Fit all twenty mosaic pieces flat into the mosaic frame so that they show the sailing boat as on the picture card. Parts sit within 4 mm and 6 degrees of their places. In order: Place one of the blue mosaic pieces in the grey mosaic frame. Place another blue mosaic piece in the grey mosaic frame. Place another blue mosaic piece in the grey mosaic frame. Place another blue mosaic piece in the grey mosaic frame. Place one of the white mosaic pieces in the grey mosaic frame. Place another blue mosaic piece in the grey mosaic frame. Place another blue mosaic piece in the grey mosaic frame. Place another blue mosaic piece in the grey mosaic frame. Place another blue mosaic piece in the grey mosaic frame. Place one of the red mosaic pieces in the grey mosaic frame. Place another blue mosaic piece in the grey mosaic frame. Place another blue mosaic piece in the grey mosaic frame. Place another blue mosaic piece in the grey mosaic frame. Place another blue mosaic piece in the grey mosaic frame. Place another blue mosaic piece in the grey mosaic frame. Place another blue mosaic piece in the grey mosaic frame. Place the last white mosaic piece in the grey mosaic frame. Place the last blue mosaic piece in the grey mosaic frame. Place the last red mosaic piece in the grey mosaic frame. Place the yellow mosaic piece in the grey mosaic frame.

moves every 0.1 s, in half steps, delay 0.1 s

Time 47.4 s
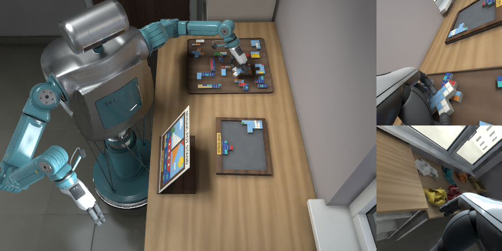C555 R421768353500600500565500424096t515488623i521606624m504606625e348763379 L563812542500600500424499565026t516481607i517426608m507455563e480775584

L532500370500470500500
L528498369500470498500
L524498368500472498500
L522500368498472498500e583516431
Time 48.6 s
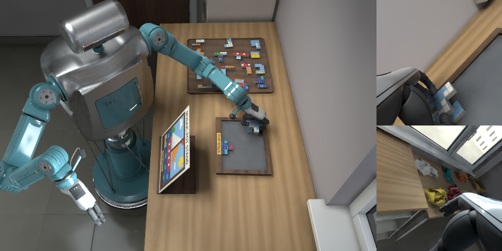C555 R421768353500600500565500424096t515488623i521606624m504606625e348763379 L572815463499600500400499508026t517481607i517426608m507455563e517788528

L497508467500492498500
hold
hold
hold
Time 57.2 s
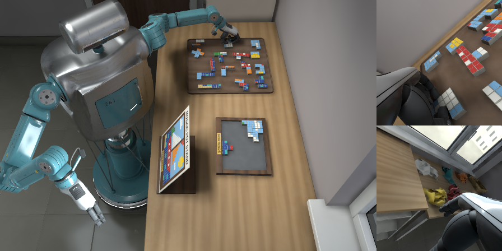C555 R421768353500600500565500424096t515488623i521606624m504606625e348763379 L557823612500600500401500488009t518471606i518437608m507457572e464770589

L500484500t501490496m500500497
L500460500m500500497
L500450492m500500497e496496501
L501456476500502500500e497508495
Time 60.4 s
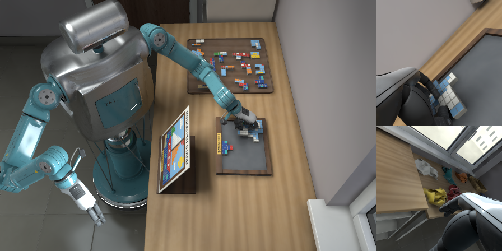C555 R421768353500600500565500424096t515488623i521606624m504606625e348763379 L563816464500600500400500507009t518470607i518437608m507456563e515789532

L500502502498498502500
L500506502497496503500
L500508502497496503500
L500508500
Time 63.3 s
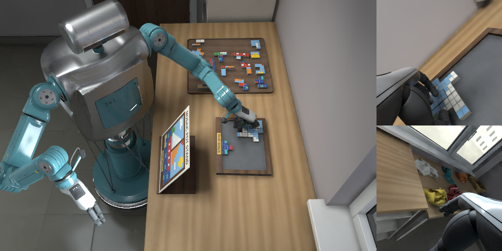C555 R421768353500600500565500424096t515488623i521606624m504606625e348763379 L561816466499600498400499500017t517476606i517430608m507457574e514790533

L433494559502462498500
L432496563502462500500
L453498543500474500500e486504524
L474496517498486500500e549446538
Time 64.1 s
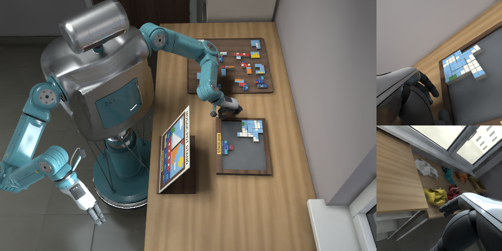C555 R421768353500600500565500424096t515488623i521606624m504606625e348763379 L545815482500600500405500468017t517475606i517431608m507457574e522777547

L480500524502488500500e529448515
L475500537500482502500e529438519
L458500575500468502500e527418535
L449500607500456502500e515410553
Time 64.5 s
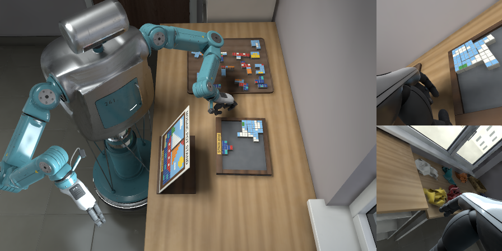C555 R421768353500600500565500424096t515488623i521606624m504606625e348763379 L539815492500600500411500454017t517475606i517431608m507457574e528763552

L453500625502450500500e501412566
L468500630502448502500
L486500632502448502500
L505498632502450502500
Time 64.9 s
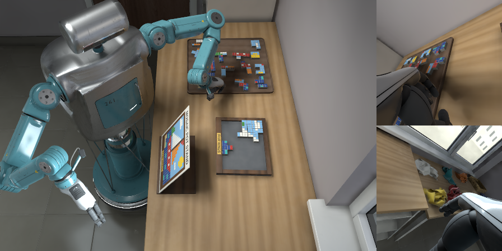C555 R421768353500600500565500424096t515488623i521606624m504606625e348763379 L532815518500600500433500425017t517475606i517431608m507457574e526742565

L522498630502450500500
L537500627500450500500
L548506622500450500500
L556510615500450500500
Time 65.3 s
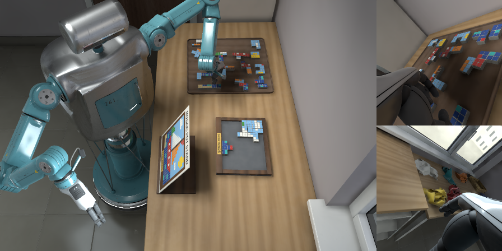C555 R421768353500600500565500424096t515488623i521606624m504606625e348763379 L538815545500600500465500406017t517475606i517431608m507457574e520717571

L557516599500454500500
L552520579500460500500
L537518554502472500500
L520512529502484500500
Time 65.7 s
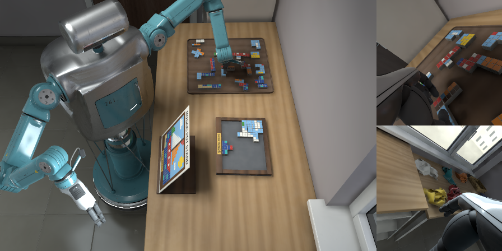C555 R421768353500600500565500424096t515488623i521606624m504606625e348763379 L549819563500600500493500400017t517475606i517431608m507457574e519714571

L508504512
L502500502500498500500
hold
hold
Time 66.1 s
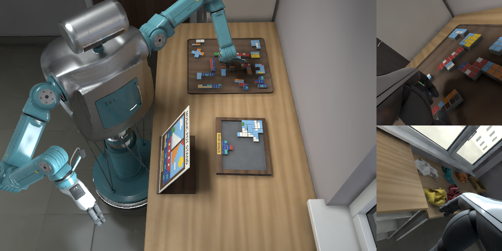C555 R421768353500600500565500424096t515488623i521606624m504606625e348763379 L550820564500600500497500400017t517475606i517431608m507457574e519715571

L500506500
L500514500
L500518500
L498518500
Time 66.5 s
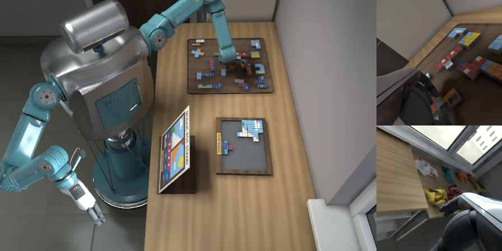C555 R421768353500600500565500424096t515488623i521606624m504606625e348763379 L550822564500600500496500400017t517475606i517431608m507457574e520717571

L498512500
L500504500
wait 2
Lt501495500i501505500
hold
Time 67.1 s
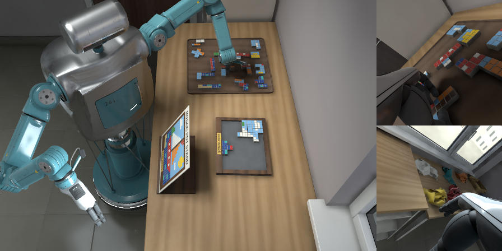C555 R421768353500600500565500424096t515488623i521606624m504606625e348763379 L550823564500600500497500400016t517475606i517432608m507457574e520718571

Li501505500
Li500505500
Lt500501500i499500500
Lt500499498i501503498m500500499
Lt500494497i501507496m500500497
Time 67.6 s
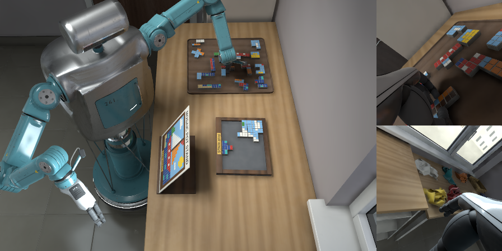C555 R421768353500600500565500424096t515488623i521606624m504606625e348763379 L550823564500600500496500400010t518472606i518436608m507457574e520718571

Lt500491496i502510495
Lm500500497
L500498500t501489496i502511495m500500497
L500482500i502512495m500500497
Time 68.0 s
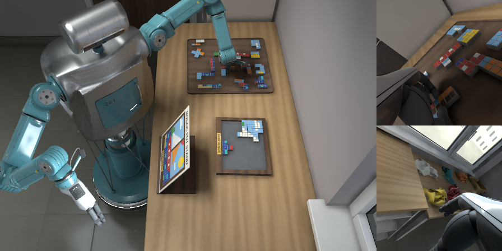C555 R421768353500600500565500424096t515488623i521606624m504606625e348763379 L550823564500600500496500400008t518470606i518437607m507457570e520718571

L500458500m500500497
L502448492500508500500m500500497
L505456477500522500500
L512470449500544500500m500500497
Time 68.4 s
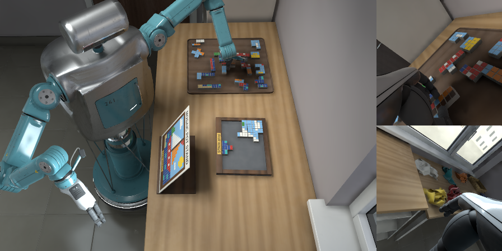C555 R421768353500600500565500424096t515488623i521606624m504606625e348763379 L550815562500600500489500401008t518470607i518437608m507457566e518711571

L516480420500568500500
L521488396500584500500
L524494384500590500500m500499498
L525500379500590500500
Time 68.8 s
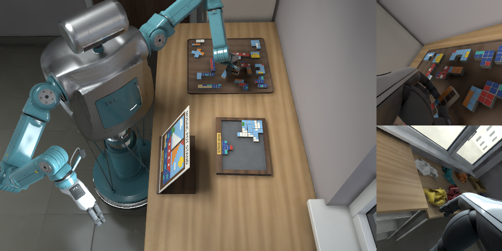C555 R421768353500600500565500424096t515488623i521606624m504606625e348763379 L554811542500600500438500422008t518470607i518437608m507456564e519713570

L525500379500590500500
L525500379498590500500
L525500379498590500500
L526502377498592500500
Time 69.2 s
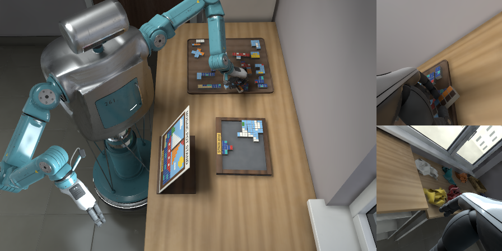C555 R421768353500600500565500424096t515488623i521606624m504606625e348763379 L560811516500600501403500476009t518470607i518437608m507456563e523721569

L526502377498592500500
L525500379500590502500
L527500379500590502500
L527500381498588500500
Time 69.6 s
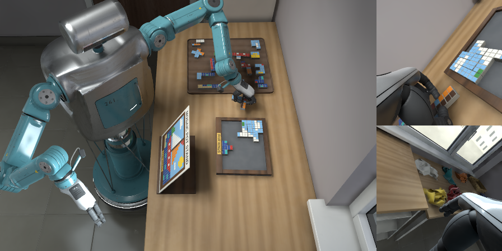C555 R421768353500600500565500424096t515488623i521606624m504606625e348763379 L565812491499600502409499541009t518470607i518437608m507456563e526736566

L526500385496586499500e516594456
L526502387498584502500e521588435
L526504387498582500500
L525510389498582500500
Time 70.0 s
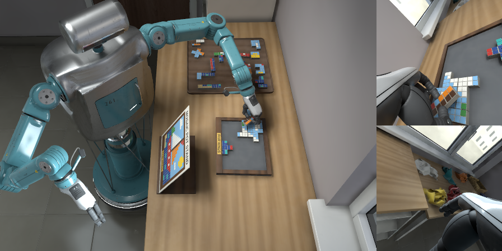C555 R421768353500600500565500424096t515488623i521606624m504606625e348763379 L571812467499600501449499586009t518470607i518437608m507456563e530755553

L523516397498582500500
L519518408498578500500
L511516433498560498500
L507512461498538498500
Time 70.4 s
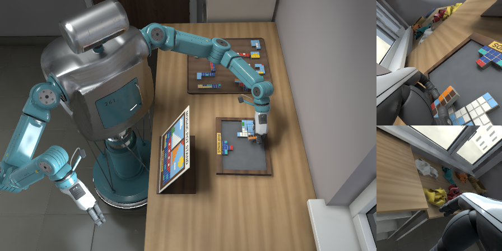C555 R421768353500600500565500424096t515488623i521606624m504606625e348763379 L574816448499600500500500600009t518470607i518437608m507456563e533764528

L504506484500518498500
L503502497500504498500
hold
hold
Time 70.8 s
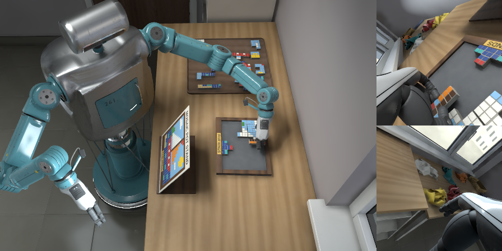C555 R421768353500600500565500424096t515488623i521606624m504606625e348763379 L575817446500600500507500600009t518470607i518437608m507456563e533765523

hold
hold
L500502500501500496500
L500504500503502495500
L500506500
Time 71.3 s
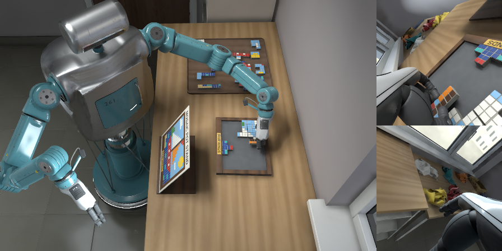C555 R421768353500600500565500424096t515488623i521606624m504606625e348763379 L575817446502600501507499600009t518470607i518437608m507456563e533765524

L500506498
L500508500
L500510500t499490495m500499500
L498508502
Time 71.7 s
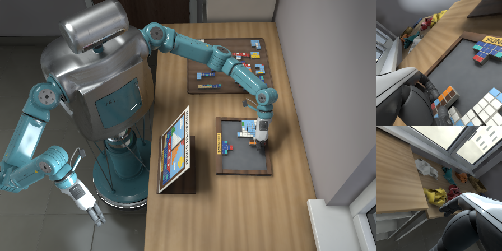C555 R421768353500600500565500424096t515488623i521606624m504606625e348763379 L575819446502600502508498600009t518470607i518437608m507456563e533765523

L495508503
hold
hold
hold
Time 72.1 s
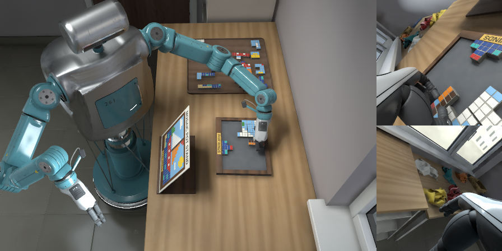C555 R421768353500600500565500424096t515488623i521606624m504606625e348763379 L574820446502600502508498600009t518470607i518437608m507455563e533766524

L500500500t500495497i501506497
Lt501500500i500501500
Lt500501500i500499500
L500496500t500502500i500498500
L500486500t499503500i500498500
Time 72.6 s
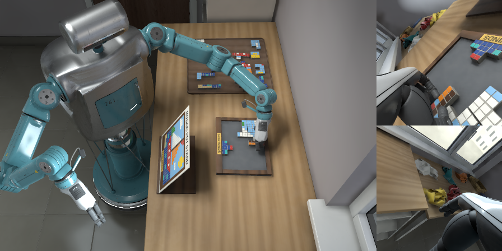C555 R421768353500600500565500424096t515488623i521606624m504606625e348763379 L575820446502600502508498600011t518471607i518436609m507455563e533766524

L502476502500498500500t499505500i499495499m500501502
L502476517500490500500m500501506
L506484538498480502500t500502500m500502507
L514492575497468503500m500501507
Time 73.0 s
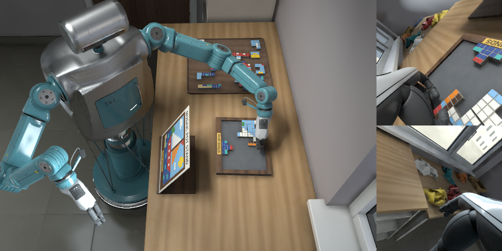C555 R421768353500600500565500424096t515488623i521606624m504606625e348763379 L575816449503600502503498600017t517476607i517432608m507456566e533764529

L519496605497456503500m500500506
L522496622498450502500
L522498630500448502500
L523500632500448502500
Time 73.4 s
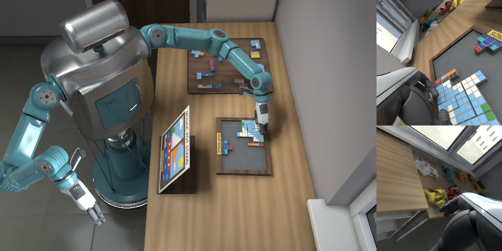C555 R421768353500600500565500424096t515488623i521606624m504606625e348763379 L579815471501600500471500596017t517476607i517431608m507456573e530756553

L523500632500448502500
L523500632500448500500
L523500632500448500500
L523500632500448500500e483402523
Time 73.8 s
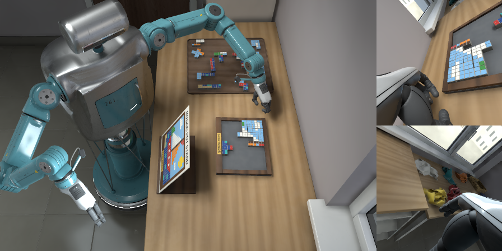C555 R421768353500600500565500424096t515488623i521606624m504606625e347763379 L584815499500600500437500578017t517476607i517431608m507456574e525733567

L523500632500448500500
L523498632500448500500
L523500634500448500500
L525504633500448500500
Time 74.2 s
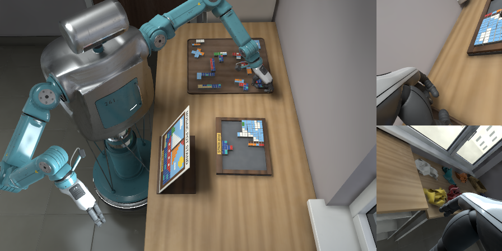C555 R421768353500600500565500424096t515488623i521606624m504606625e348763379 L588815527500600500413500549017t517476607i517431608m507456574e522719570

L524510630500448500500
L522518620500450500500
L520522603502454500500
L514520573502464500500
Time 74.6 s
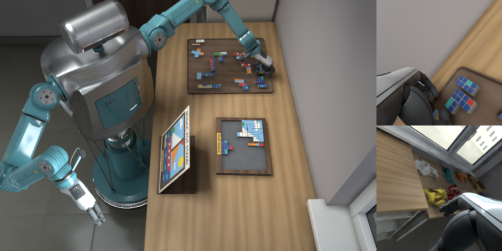C555 R421768353500600500565500424096t515488623i521606624m504606625e348763379 L593817554500600500401500514017t517476607i517431608m507456574e519720573

L508514545500476500500
L506506520
L503502505
L502500500502500500500
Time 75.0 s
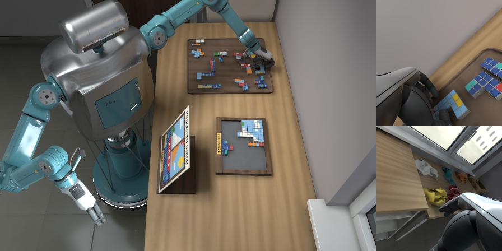C555 R421768353500600500565500424096t515488623i521606624m504606625e348763379 L594820562500600499400500500017t517476607i517431608m507456574e519722573

L500500500
hold
L500504500
L500508500
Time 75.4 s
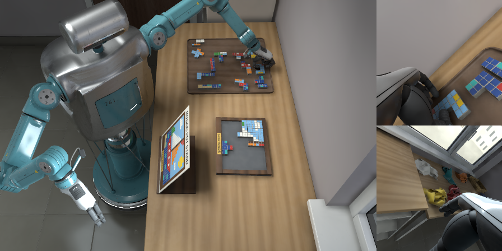C555 R421768353500600500565500424096t515488623i521606624m504606625e348763379 L594820562500600500400500500017t517476607i517431608m507456574e519722573

L500514498
L500516498
L500514500
L500508500
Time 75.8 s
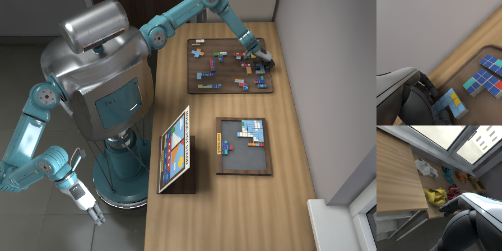C555 R421768353500600500565500424096t515488623i521606624m504606625e348763379 L594823562500600500400500500017t517476607i517431608m507456574e520724573

hold
hold
Lt500497499i500503500
Lt500495499i500505500
Lt500495500
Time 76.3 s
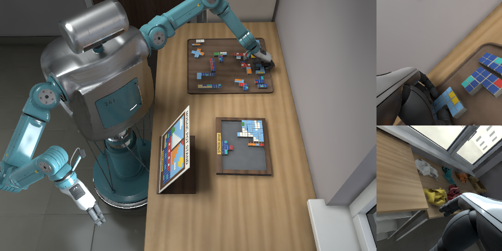C555 R421768353500600500565500424096t515488623i521606624m504606625e348763379 L594823562500600500400500500015t517474606i517432608m507456574e520725573

Li500505500
Li500505500
Lt500503500i500501500
Lt500499498i500503498m500500499
Lt500495497i501505497m500500497
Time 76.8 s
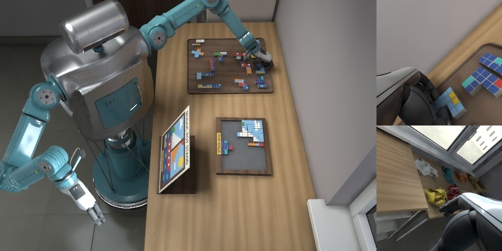C555 R421768353500600500565500424096t515488623i521606624m504606625e348763379 L595823562500600500400500500011t517472607i518437608m507456574e520725573

Lt501492497i502507496
L500498500i501506497m500500497
L500492500t501492497i501509496m500500497
L500472500m500500497
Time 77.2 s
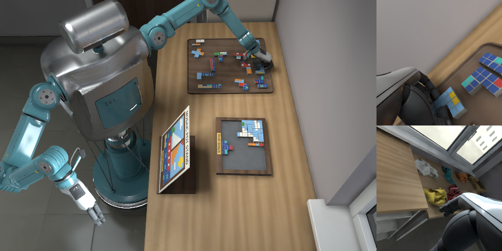C555 R421768353500600500565500424096t515488623i521606624m504606625e348763379 L594823562500600500400500500009t518470606i518437607m507456570e520724573

L500452498m500500497
L498450483m500500497
L494462462
L490476428m500500497
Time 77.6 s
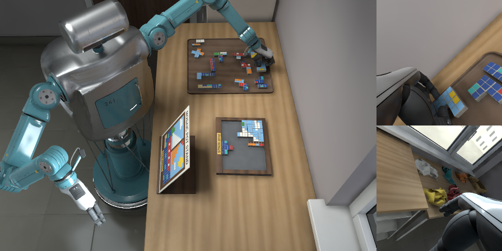C555 R421768353500600500565500424096t515488623i521606624m504606625e348763379 L594814559500600500400500500009t518470607i518437608m507456566e518718574

L488484399
L486492380500502500500
L484496371500504500500m500499498
L483500369
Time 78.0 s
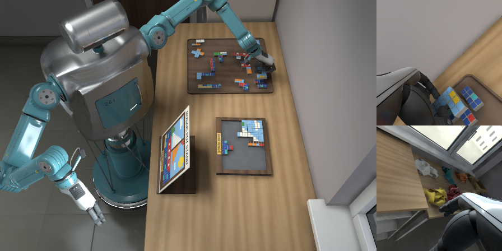C555 R421768353500600500565500424096t515488623i521606624m504606625e348763379 L592812538500600501400500501009t518470607i518437608m507456564e520722573

L483500369498502500500
L485500369498502500500
L485500369500502500500
L485500369500504500500
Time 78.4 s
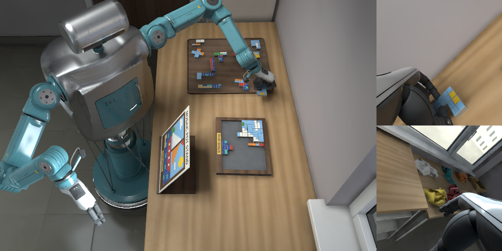C555 R421768353500600500565500424096t515488623i521606624m504606625e348763379 L588812510500600500400500502009t518470607i518437608m507455562e526737566

L485500369
L484500371500502500500
L483502369500502500500e526568403
L483500369500502500500e522556394
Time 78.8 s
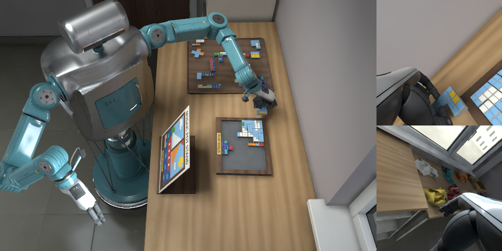C555 R421768353500600500565500424096t515488623i521606624m504606625e348763379 L585812483500600500400500504009t518470607i518437608m507455562e532754548

L483500369e515548387
L482506371500502500500e506540382
L484510373500504498500
L485514384
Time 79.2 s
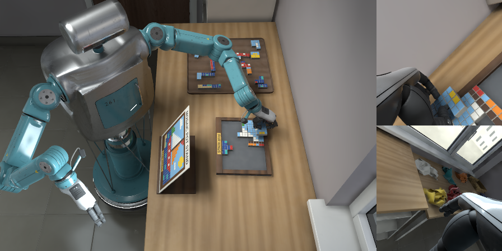C555 R421768353500600500565500424096t515488623i521606624m504606625e348763379 L581812455499600500400499505009t518470607i518437608m507455562e534763524

L486520400
L490518428498502500500
L496512456
L498506481
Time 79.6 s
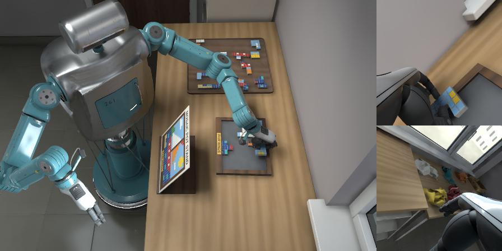C555 R421768353500600500565500424096t515488623i521606624m504606625e348763379 L579816436500600500400500507009t518470607i518437608m507455562e531765508

hold
hold
hold
hold
L500500500
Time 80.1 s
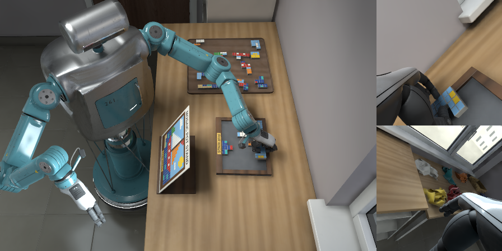C555 R421768353500600500565500424096t515488623i521606624m504606625e348763379 L579816435500600500400500507009t518470607i518437608m507455562e531765507

L500502500
L502504500502502502500
L502506500503504505500
L502506500
L500506502
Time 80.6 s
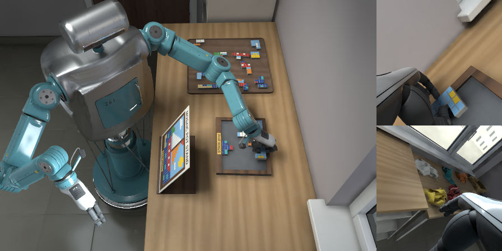C555 R421768353500600500565500424096t515488623i521606624m504606625e348763379 L579817435498600501400498509009t518470607i518437608m507455562e531765506

L500508502
L500508502t499492496
L500506502
L500504502
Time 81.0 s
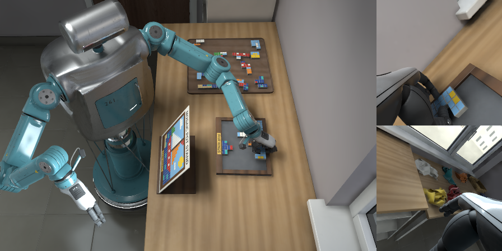C555 R421768353500600500565500424096t515488623i521606624m504606625e348763379 L579819435498600501400498509009t518470607i518437608m507455562e531766507

L500508502
L502510500
L504508501
L504504501
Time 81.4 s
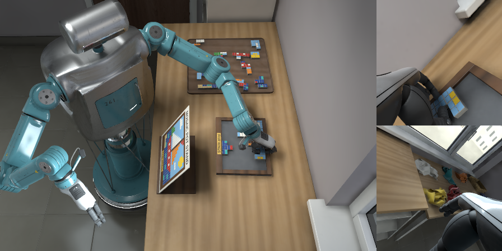C555 R421768353500600500565500424096t515488623i521606624m504606625e348763379 L579821435498600501400498509009t518470607i518437608m507455562e531767507

hold
hold
L502502500t499494497i501507497
Lt500498499i501503499
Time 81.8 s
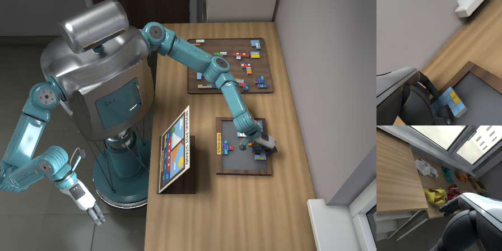C555 R421768353500600500565500424096t515488623i521606624m504606625e348763379 L579821435498600501400498509009t518470607i518437608m507455562e530767506

L500502500t500501500i500499500
Lt500502500
Lt499503501i499498500
Lt499503501i499497500
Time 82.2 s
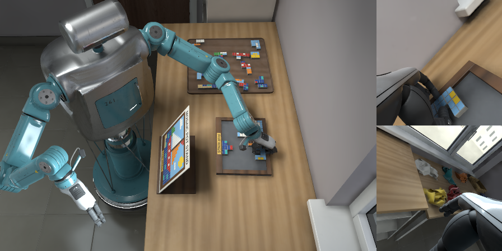C555 R421768353500600500565500424096t515488623i521606624m504606625e348763379 L579821436498600501400498509011t518472607i518436608m507455562e530767506

Lt499504500i499494500m500501502
Li499494500m500501506
Lt500501499i500495500m500501508
Li500497500m500501507
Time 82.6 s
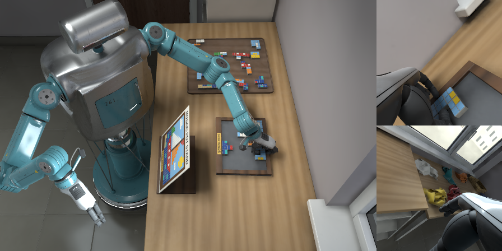C555 R421768353500600500565500424096t515488623i521606624m504606625e348763379 L579821435498600501400498509017t517476607i517431608m507456566e530767506

Lm499500506
L500498500
L500496500
L500484500i500501500m500500501
